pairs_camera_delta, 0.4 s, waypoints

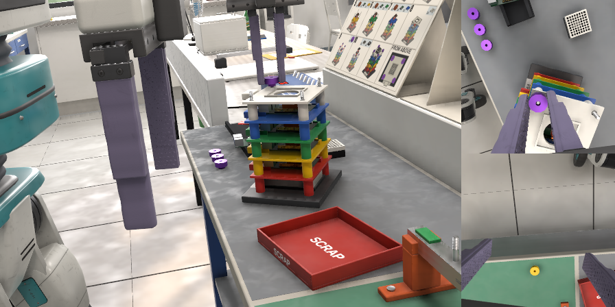R -68 24 508, 11 95 30, 4 -31 95, 128. L 71 -136 1006, 11 95 31, 99 -10 -4, 25. Base. Camera 379, -11 -95 -30

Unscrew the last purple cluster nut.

R: position x=+0 y=+0 z=+0 | L: position x=+1 y=-1 z=-1 rotation rx=-5.7 ry=-51.2 rz=-16.4 grip=-4
